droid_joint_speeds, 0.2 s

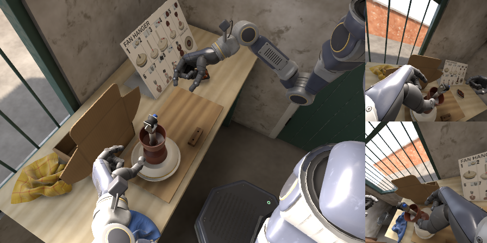R joints 61 19 -63 115 55 -72 45, 450 -55 343, -6 87 -49, 98 -3 -17, 25, tips 15 19 124, 15 75 125, 6 44 74, -10 40 66, -21 39 60. L joints 82 31 -56 103 85 -81 19, 448 227 363, -2 -87 -50, -100 0 3, 30, tips 15 -16 124, 15 -78 125, 7 -44 74, -10 -40 66, -21 -40 59. Torso joints 704. Base. Camera 229 390 910, 24 -48 -84, -87 -48 3

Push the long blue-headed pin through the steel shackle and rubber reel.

[0.00, 0.01, 0.01, 0.00, 0.01, -0.01, 0.01, 0.74, 0.000, 0.000, 0.000, 0.000, 0.000, 0.000, 0.000, 0.000, 0.000, 0.000, 0.000, 0.000, 0.000, 0.000, 0.000, 0.00, 0.00, 0.00, 0.00, 0.00, 0.00, 0.00, 0.69, 0.000, 0.000, 0.000, 0.000, 0.000, 0.000, 0.000, 0.000, 0.000, 0.000, 0.000, 0.000, 0.000, 0.000, 0.000, 0.000, 0.000, 0.000, 0.00]
